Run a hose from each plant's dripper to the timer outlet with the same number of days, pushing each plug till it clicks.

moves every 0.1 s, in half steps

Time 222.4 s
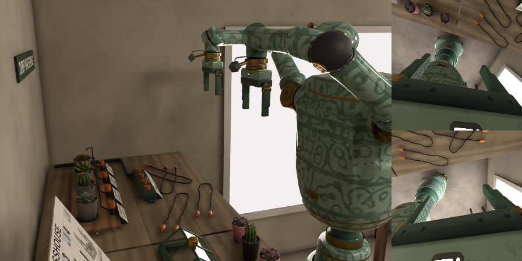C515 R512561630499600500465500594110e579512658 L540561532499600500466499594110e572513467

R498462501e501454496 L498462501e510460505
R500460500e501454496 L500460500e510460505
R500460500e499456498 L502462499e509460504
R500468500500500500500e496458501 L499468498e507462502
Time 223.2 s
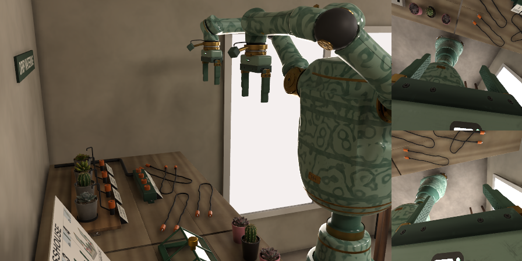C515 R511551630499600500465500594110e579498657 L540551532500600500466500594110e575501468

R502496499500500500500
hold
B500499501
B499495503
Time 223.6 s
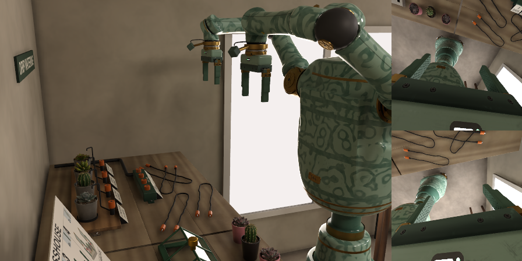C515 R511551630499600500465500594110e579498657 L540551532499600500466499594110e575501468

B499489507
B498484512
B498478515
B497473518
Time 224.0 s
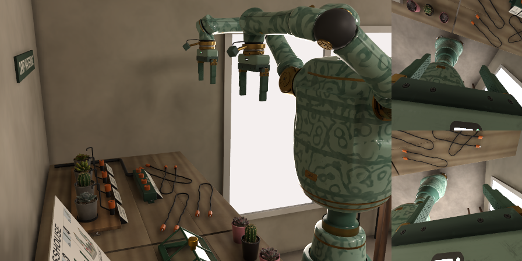C515 R506551634499600500462500592110e574498662 L538551536499600500462499593110e576501473

B497469522
B497465525
B497461527
B496459529
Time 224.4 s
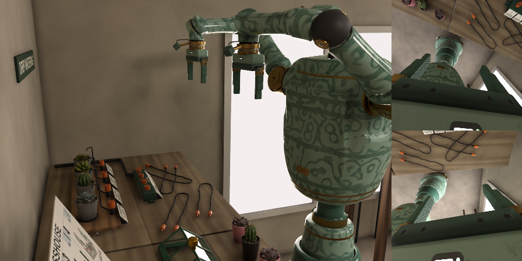C515 R495551639499600500454500589110e561498673 L535551545499600500455499589110e577501484

B496457530
B496456530
B496457530
B496458529
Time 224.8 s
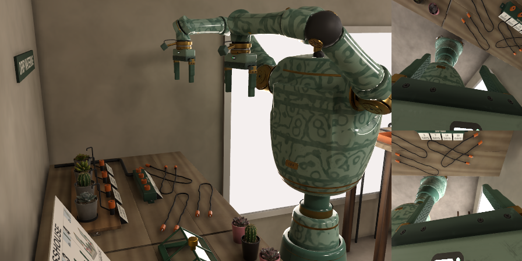C515 R481551646499600500446500584110e544498685 L530551555499600500447500585110e578501499

B497459528
B497461527
B497464525
B497468522
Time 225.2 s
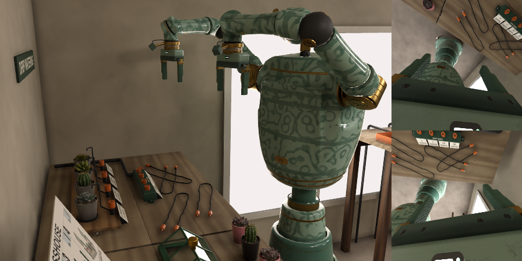C515 R469551650499600500440500580110e528498694 L525551564499600500440500580110e577501511

B497473519
B497478516
B498483512
B499489508
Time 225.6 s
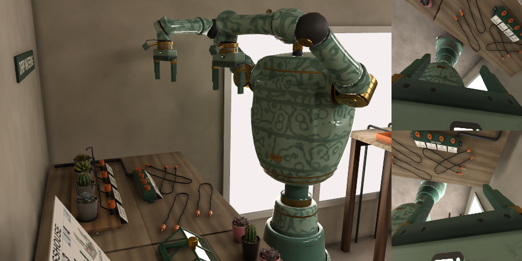C515 R463551652499600499436500577110e519498699 L522551568499600500437500578110e576501519

B500495503
hold
hold
hold
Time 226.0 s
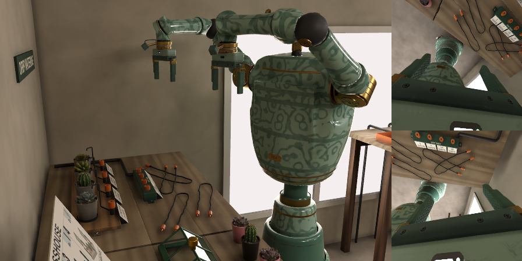C515 R462551651499600500436500577110e517498699 L522551568499600500437499577110e576501520

hold
R500508500497496503500 L507500494
R499520498493490506500 L516500483
R500538494490480509500 L530498468
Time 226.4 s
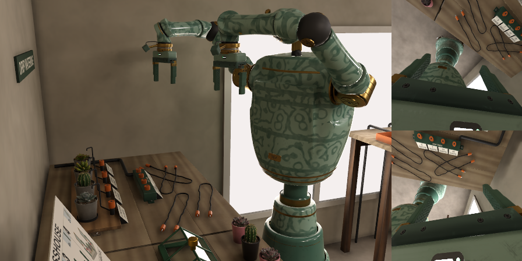C515 R462554651496600496432500573110e517501702 L524551565499600500437499578110e577501518

R500556494485472513500 L543498454
R500570492478464517500 L554498443
R499580488476458517474 L560498435
R500586487479456514500 L565498431
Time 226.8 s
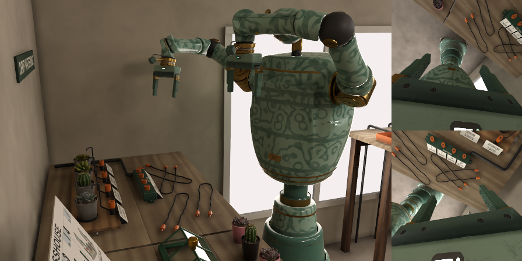C515 R461571650488597478414501551084e516520714 L536551552499600500437499578110e589501506

R503590489484458511460 L567500429
R505594494499462504461 L566500427
R505596503515464500476 L565498429
R505596509530468495500 L565498429
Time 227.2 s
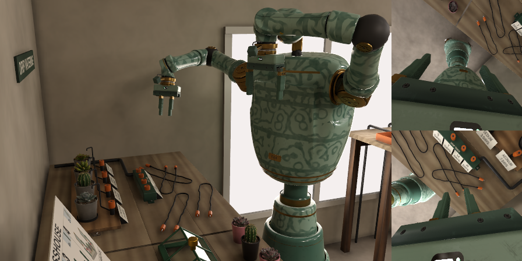C515 R462592649493597478403498524032e514530716 L550551537499600500437499578110e606504495

R504592513540474495500 L565500429
R502588514546478495500 L565498429
R502584514551480496500 L565498429
R500582515551480498500 L567498429
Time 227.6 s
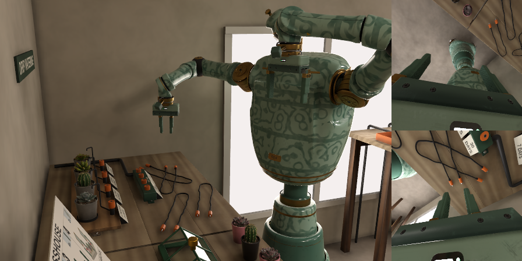C515 R462611652499599512400498506032e500542709 L563551521499600500437499578110e625508489

R498582515550480500500 L567498429
R497580518551480502500 L565498429
R497578518550478506500e469590444 L563500432499500498500
R496578516550478506500e475578443 L557500438
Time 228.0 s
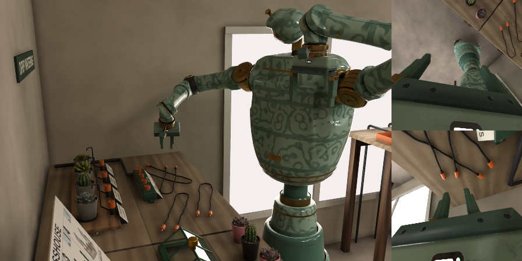C515 R462627655495590542400499491032e491563698 L575551507499600500437499578110e643515487

R494572514548480507500e481574443 L548498449e556508513
R494564514540482507500 L530500466499502496500e546464535
R495554512531486506500 L519498478498500499500e538432553
R496538509520492505500 L512496490e527448542
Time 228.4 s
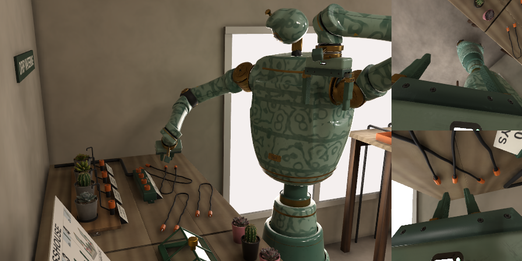C515 R461642658485574566403500478032e488577687 L582551499500600500437500578110e654509493

R500520506509496504500 L507496496e511480518
R501508502 L503500497500498500500e501496504
hold
hold
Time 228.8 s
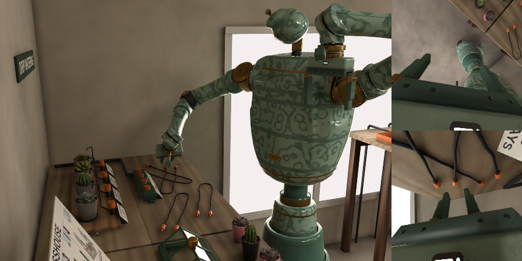C515 R461645658483571569403500476032e488579685 L583551498499600500436499577110e655507496

hold
hold
R499504504
R498512509500500500497
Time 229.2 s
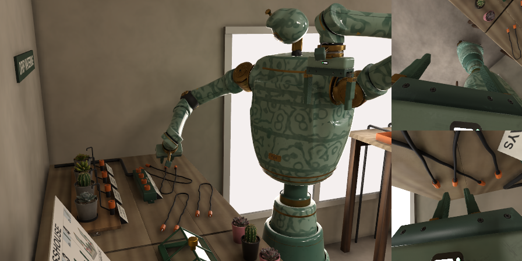C515 R461646659483571569403500476031e488579685 L583551498499600500436500577110e655507495

R496522516
R495528520500498500500
R497530520
R498528515
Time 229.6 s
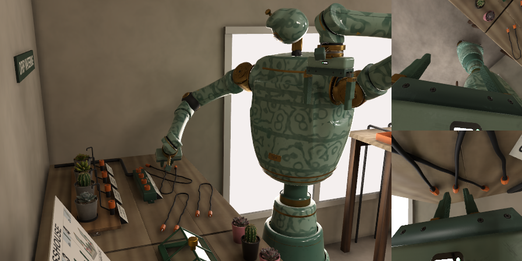C515 R460652663482571569403500475029e490581687 L583551498499600500436500577110e655507495

R498518509
R501510504
R500504500
hold
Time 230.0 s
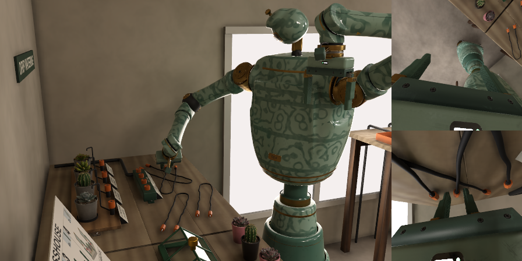C515 R460654664482571569403500475029e491582687 L583551498499600500436500577110e655507495

R500500500
R500500500500500500471
hold
hold
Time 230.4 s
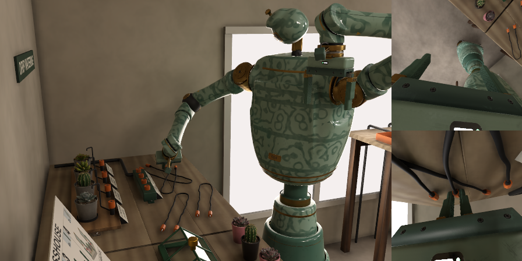C515 R459654664482571569403500475013e491582686 L583551498499600500436500577110e655507495

hold
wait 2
R501490498498500499500
R500478492494502500500
R498464480484504501500
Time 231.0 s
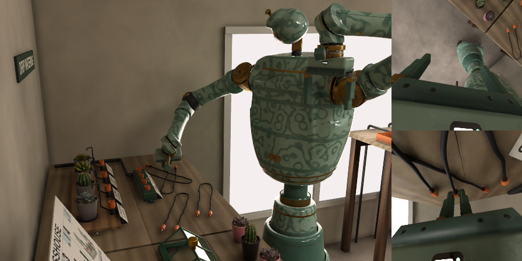C515 R459651662483573566403499476013e490581687 L583551498499600500436500577110e655507495

R498454465472506498500
R496448449462510497500
R492448436454512499500
R490454424449512498500
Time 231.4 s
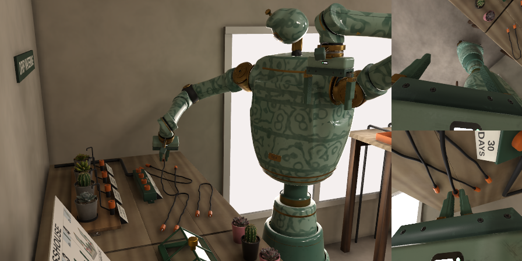C515 R458640650487590542401493484013e489572692 L583551498499600500436500577110e655507495

R491462417449512496500
R489466412449512498500
R487470406448512499500
R489476403448512499500
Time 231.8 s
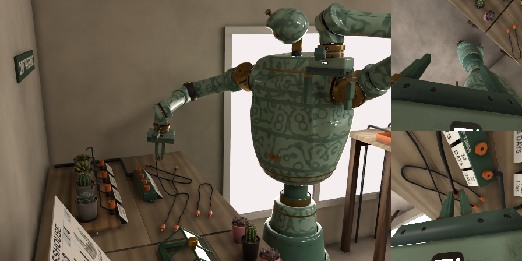C515 R455633630490599506400491497013e489569693 L583551498499600500436500577110e655507495

R489478403448514499500
R488482401447512497500
R486486402447512497500
R486492402448512499500
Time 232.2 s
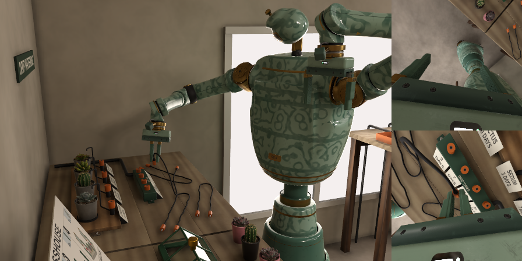C515 R452629609491595469401493509013e489572691 L583551498499600500436500577110e655507495

R486498402448512501500
R488508408450512500500
R489516418454512499500
R491524434465510500500e518558476
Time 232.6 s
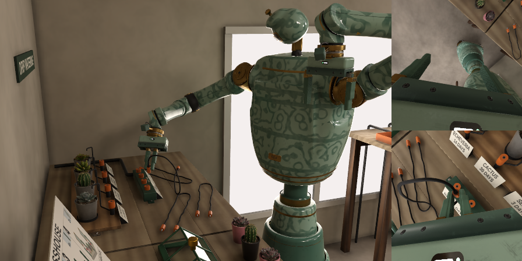C515 R448631590487579439402499519013e491582687 L583551498499600500436500577110e655507495

R494526452477506500500
R496524472487502500500
R499518488
hold
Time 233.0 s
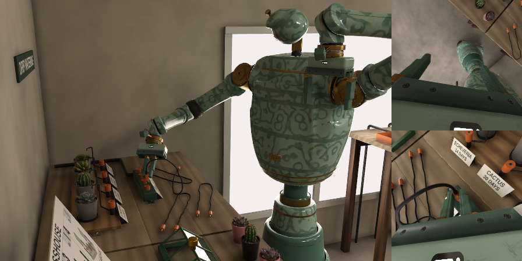C515 R447635585486573433402500521013e493589683 L583551498499600500436500577110e655507496

R502502499500502500500
hold
hold
hold
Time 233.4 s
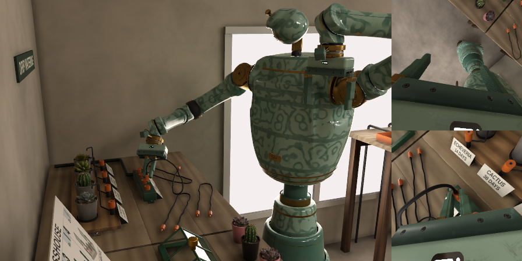C515 R448635585485573434402500522013e493590683 L583551498499600500436500577110e655507496

hold
hold
R500504500
R498508501
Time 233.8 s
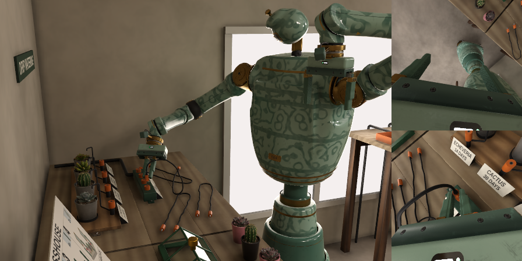C515 R448636585485573434402500522013e493590683 L583551498499600500436500577110e655507496

R498512501
R501516502
R501520502
R501522502502500499500
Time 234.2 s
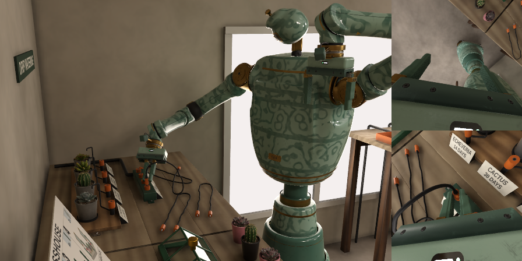C515 R447639585485573433402500522013e494591682 L583551498499600500436500577110e655507496

R503526503506500498500
R503534503
R503538503508498498500
R504540505
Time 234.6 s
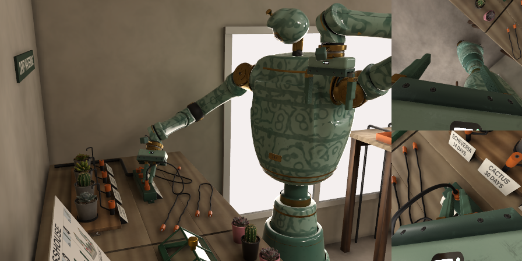C515 R447641585485573434402500521013e494592681 L584551498499600500436499577110e655507495

R504534505510500497500
hold
hold
hold
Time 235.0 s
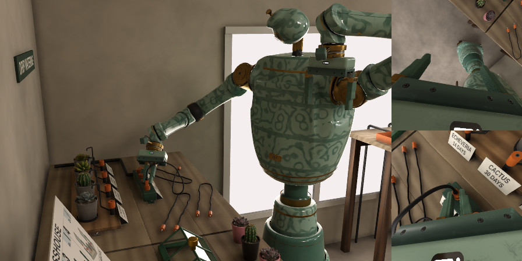C515 R447641585485574434402500522013e494592681 L584551498499600500436499577110e655507495

R503522503506498498500
R502514501504498499500
R502506499502498499500
R500498500500500500500
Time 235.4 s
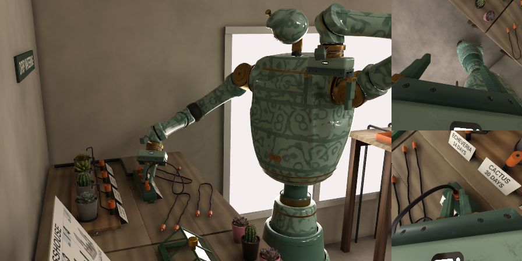C515 R447641585486574434402500522013e494592681 L583551498499600500436500577110e655507495

hold
R500496500
hold
R500496500498500501500
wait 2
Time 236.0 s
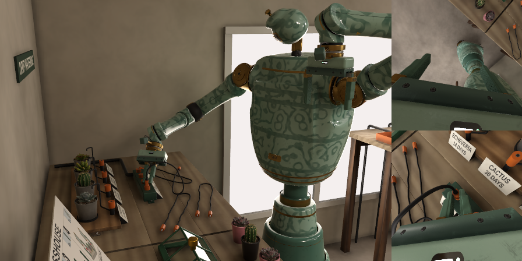C515 R447641585486573434402500522013e494592681 L583551498499600500436500577110e655507496

R500496500500500500519
hold
hold
R502502501
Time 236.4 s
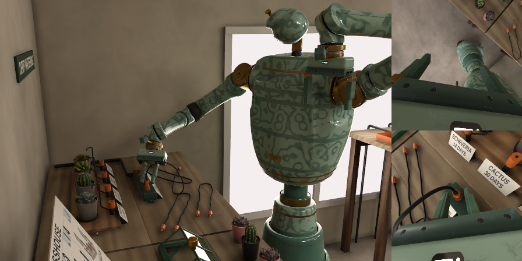C515 R447641585486573434402500522032e494592681 L583551498499600500436500577110e655507496

hold
R502496506
R503488512
R504472520
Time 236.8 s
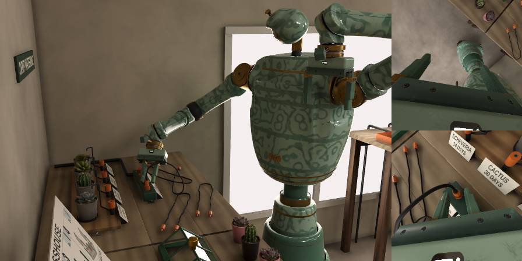C515 R448640586486573434402500522032e494591683 L583551498499600500436500577110e655507496

R506458529
R510448543508500500500
R515446552518498497500
R519458559530496495500
